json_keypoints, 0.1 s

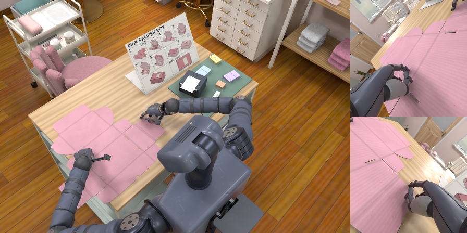R 558 -264 846, 1 0 -100, 97 23 1, 0, tips 33 78 94, 29 113 120, 6 40 64, -10 38 58, -22 37 54. L 580 116 850, 2 -1 -100, -90 44 -2, 0, tips 33 -78 95, 29 -109 122, 5 -40 64, -10 -38 59, -22 -38 54. Base. Camera -186 365 2233, 40 -43 -81, -70 -71 3
{"right": {"points": [556.5, -263.8, 966.0, 548.1, -265.8, 845.9, 567.6, -261.3, 846.1], "thumb": [33.1, 77.8, 94.4], "index": [29.1, 112.8, 120.5], "middle": [5.5, 40.0, 63.9], "ring": [-9.6, 37.8, 58.4], "little": [-22.0, 37.4, 54.3]}, "left": {"points": [577.6, 117.1, 969.8, 570.5, 120.3, 849.6, 588.5, 111.6, 850.0], "thumb": [32.7, -78.2, 94.7], "index": [28.9, -109.3, 121.7], "middle": [5.2, -40.5, 63.9], "ring": [-9.8, -37.8, 58.9], "little": [-22.1, -37.8, 54.4]}, "base": [0.0, 0.0, 0.000]}

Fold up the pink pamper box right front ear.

{"right": {"points": [559.8, -263.5, 962.9, 549.4, -266.0, 842.9, 568.8, -261.4, 842.8], "thumb": [33.1, 77.7, 94.4], "index": [28.1, 104.3, 123.3], "middle": [5.4, 39.8, 64.2], "ring": [-9.6, 37.6, 58.9], "little": [-21.9, 37.4, 54.2]}, "left": {"points": [579.5, 117.3, 966.1, 570.7, 121.8, 846.1, 588.8, 113.1, 846.1], "thumb": [32.6, -78.0, 94.8], "index": [27.7, -107.1, 122.5], "middle": [5.2, -40.1, 63.7], "ring": [-9.8, -37.9, 58.4], "little": [-22.0, -37.9, 54.3]}}
